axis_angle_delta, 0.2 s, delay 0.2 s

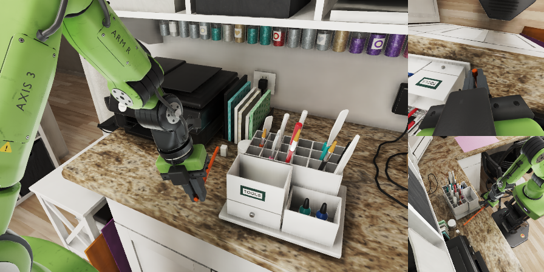R 378 -68 99, 15 -20 -97, -28 93 -23, 10. Camera 9 -318 553, 71 43 -56, 48 -87 -6

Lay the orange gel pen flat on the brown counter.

position: -0.1 0.1 -5.4; rotation: 0.69 -0.16 -0.71 15.9; gripper: 0.7
